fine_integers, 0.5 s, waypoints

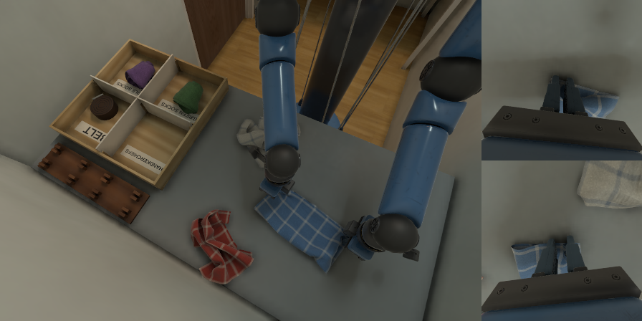R 460 11 16, 0 0 -100, -99 12 0, 20. L 490 263 15, 0 0 -100, 99 -12 0, 13. Base. Camera 665 47 731, -31 -22 -93, -49 87 -4
45985,1121,1567,20783,-23539,-35,1982,49008,26334,1544,-23516,-20776,33,1255,0,0,0

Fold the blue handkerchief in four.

44551,1271,1557,20784,-23536,-35,3182,47560,26535,1487,-23511,-20762,40,3163,-6,5,-1
